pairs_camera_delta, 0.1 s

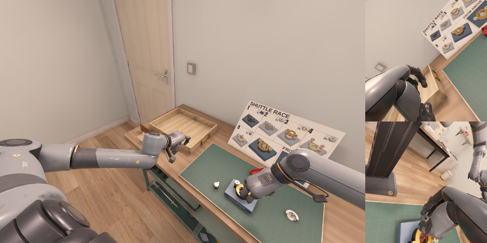R 257 280 511, 2 71 70, -98 15 -12, 12, tips 17 31 124, 25 60 125, 6 60 124, -14 43 57. L -9 130 707, 12 58 81, -64 66 -38, 20, tips 17 -21 108, 26 -72 109, 6 -44 75, -13 -40 66. Camera 1439, 0 -82 -57

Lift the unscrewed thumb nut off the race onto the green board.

R: position x=-11 y=+9 z=-10 rotation rx=-1.1 ry=+6.5 rz=+6.9 grip=-12 thumb thumb_x=+0 thumb_y=+3 thumb_z=-1 index index_x=+0 index_y=-1 index_z=-1 middle middle_x=+0 middle_y=-2 middle_z=-1 ring ring_x=+0 ring_y=-1 ring_z=+3 | L: position x=+0 y=+0 z=+0 grip=+1 thumb thumb_x=+0 thumb_y=+0 thumb_z=+0 index index_x=+0 index_y=+0 index_z=+0 middle middle_x=+0 middle_y=+0 middle_z=+0 ring ring_x=+0 ring_y=+0 ring_z=+0
